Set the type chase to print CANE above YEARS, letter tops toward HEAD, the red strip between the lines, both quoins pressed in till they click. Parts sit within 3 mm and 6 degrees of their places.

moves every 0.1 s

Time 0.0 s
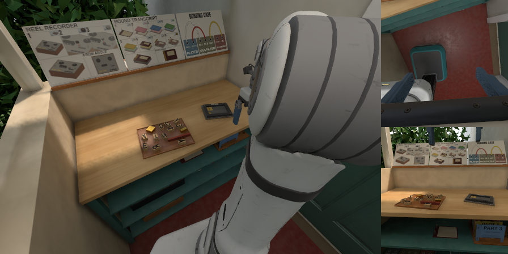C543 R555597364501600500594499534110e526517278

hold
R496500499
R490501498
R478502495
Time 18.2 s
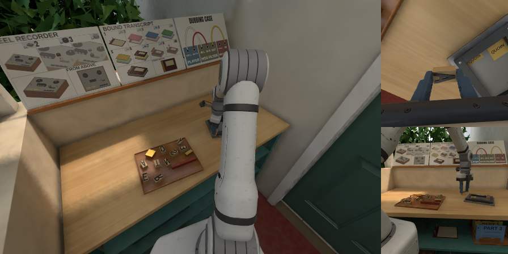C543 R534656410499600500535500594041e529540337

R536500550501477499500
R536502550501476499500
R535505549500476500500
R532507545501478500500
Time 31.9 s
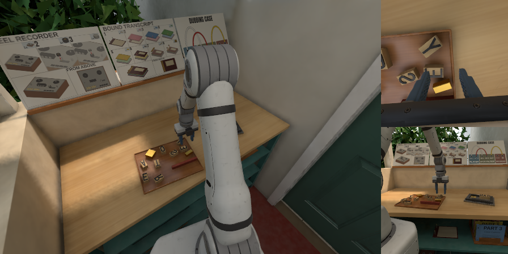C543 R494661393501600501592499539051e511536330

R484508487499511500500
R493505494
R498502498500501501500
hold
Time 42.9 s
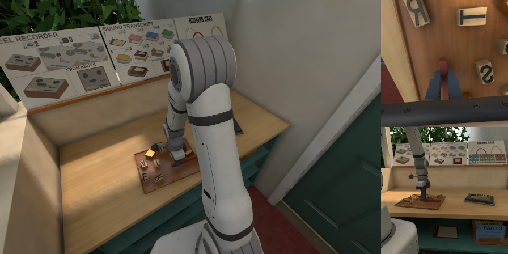C543 R484665363500600500457500590011e505529316

R504479505
R510483511500501501500
R518489521500502501500
R526494531500503500500
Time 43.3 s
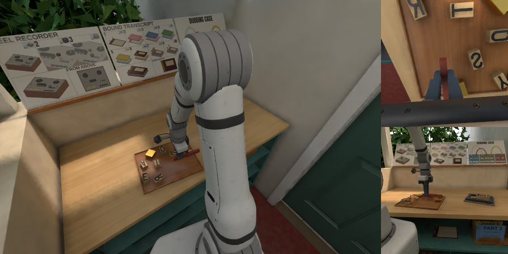C542 R488657368499600501458499591011e510526313

R533498540499504500500
R538499545500504501500
R540500546500504501500
R540500546500504500500
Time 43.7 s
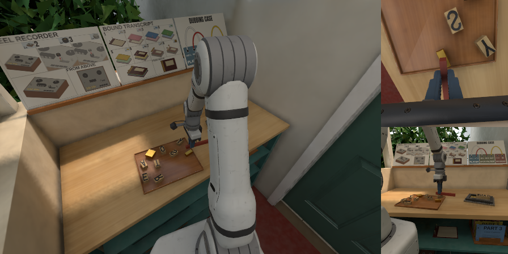C543 R501656383498600499463500593011e516531323

R539501547500504500500
R539501547500504500500
R540500546500505500500
R540500546501505501500
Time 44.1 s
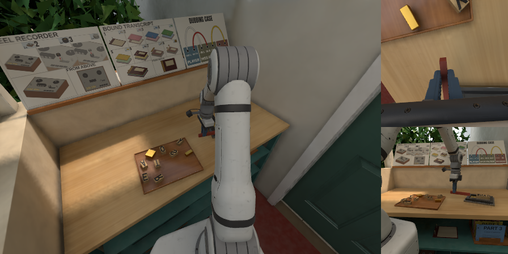C543 R520657406497600499470500595011e523538335

R539502547501504501500
R538504546500504500500
R535507542500504500500
R530508535500504501500
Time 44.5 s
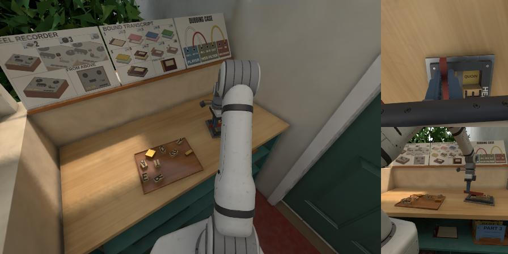C543 R537658425496600498476500597011e532550348

R521507525
R513505515501501500500
R506503506
R501500502
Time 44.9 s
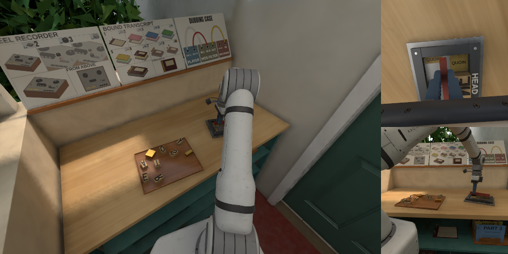C543 R543661433495600499478500598011e535557353

hold
hold
R500505500
R500509500
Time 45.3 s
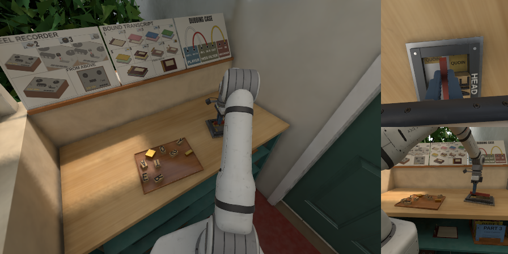C542 R543661433495600499478500598011e535557354

R499510500
R500508500
R502504501500500499500
R504501501
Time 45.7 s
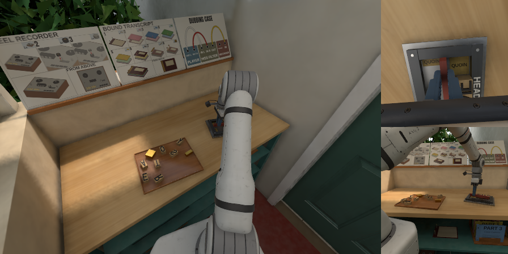C543 R543665433496600499478500598011e535559355

R503502501500500499500
R501505501500500497500
R500507501501500496500
R499508501501500497500
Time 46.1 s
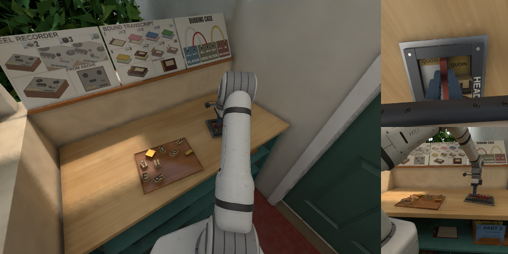C543 R544667434499600499478500598011e535560355

R499505501
R499503502
R499502502
hold
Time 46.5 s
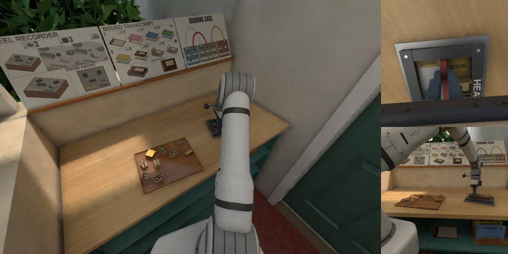C542 R544668435501600500479500598011e534561356

hold
R499501501500500500510
R499501501500500500508
hold
hold
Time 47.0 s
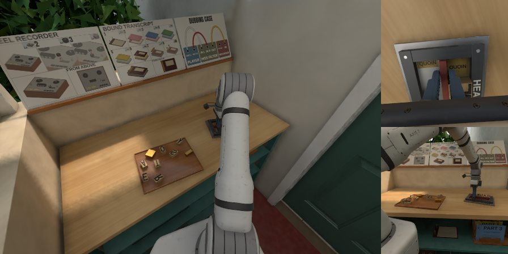C542 R543669435501600500479501598016e534561357

hold
hold
hold
hold
R500490499
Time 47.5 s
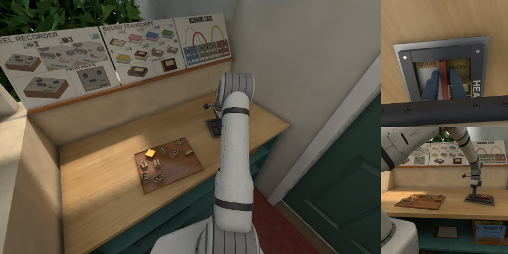C543 R543668435501600500479501598019e534561356

R500481499
R495477496500502500500
R487480493500505500535
R474482487500509500500
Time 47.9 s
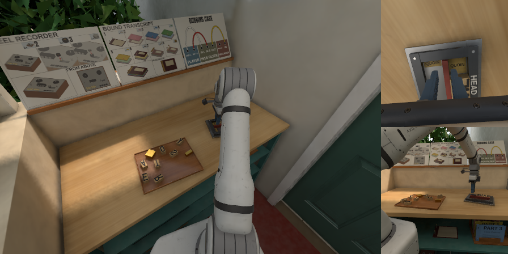C543 R541660433501600500482500598021e532556353

R463485480500514500500
R454491474500518500500
R449497471500520500500
R446500470500521501500
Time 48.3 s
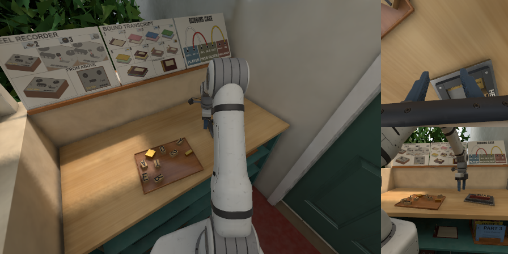C543 R519656421501600501511499599054e523547345

R446500470500522501500
R446503470499522501500
R446506471499521501500
R451510474500519500500
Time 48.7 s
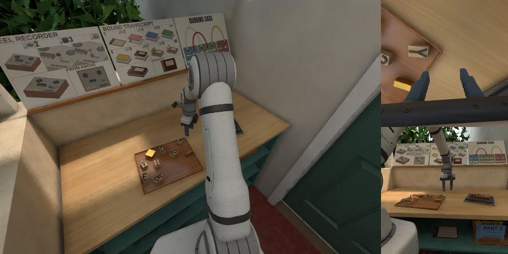C543 R496658409500600501541499591054e512542338

R459512477500516500500
R471512483499511501500
R482509490499507501500
R492504496500504500500
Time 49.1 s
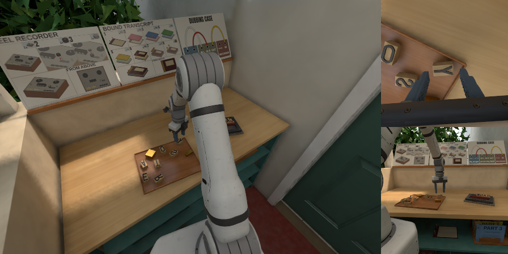C543 R485663402500600500555500584054e505542336

hold
R500500500
hold
hold
R501503499
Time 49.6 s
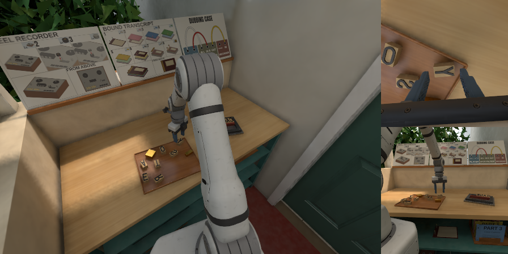C543 R485663403500600500555499583054e505542337

R501507499
R501511499
R500512499
R500509499
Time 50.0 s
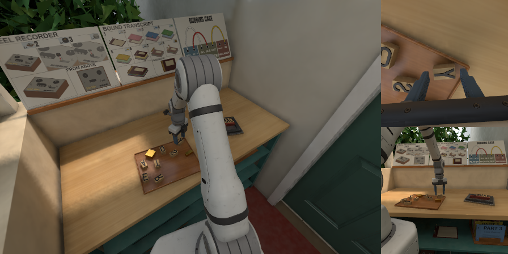C543 R485666402500600500555499583054e504544338

R500505500
R500502500
hold
R500500500500500501481
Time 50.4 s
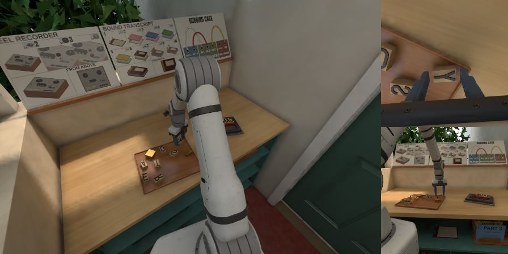C543 R485669402500600500555499583054e504544339

hold
R500500500500500500500
hold
hold
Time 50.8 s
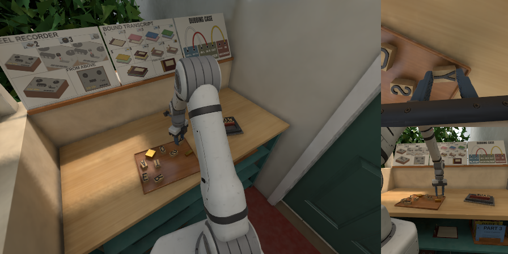C543 R485669402500600500555500583041e504544339

hold
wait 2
R500491500
R501482500
R507474502500498500500
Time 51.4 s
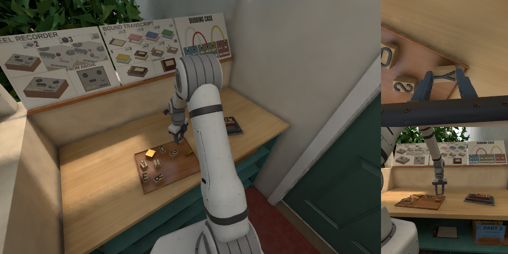C543 R485665402500600500555500583041e505542337

R515473505500495500500
R530478511500492500500
R543487516500489500500
R554494520500485500500
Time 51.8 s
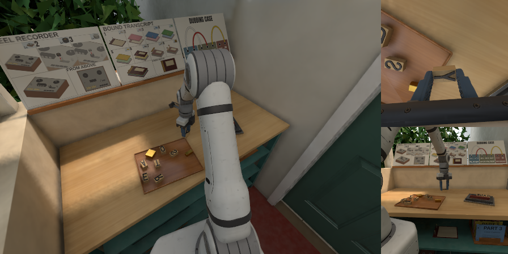C542 R497656407499600500545500589041e512539335

R561499522500483499500
R564500523500483499500
R565500523500482500500
R564500523501482500500
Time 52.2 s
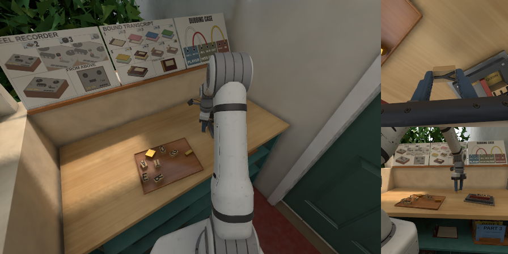C543 R524656416499600500521501598041e524543341

R564500523501482499500
R564502523501482499500
R563505522500483499500
R557507520500485500500
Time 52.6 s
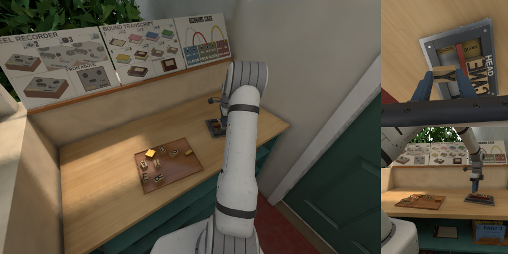C543 R551656426500600500494500600041e537551348

R549508518501486500500
R535507513501490499500
R521505507500494499500
R509502503
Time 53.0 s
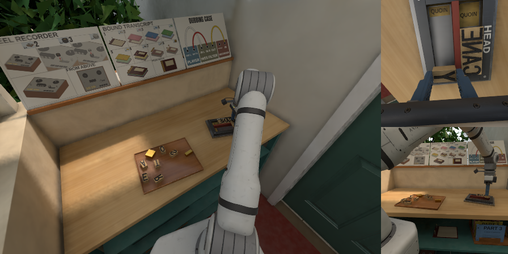C543 R566659432500600500480500598041e545559352

hold
hold
hold
hold
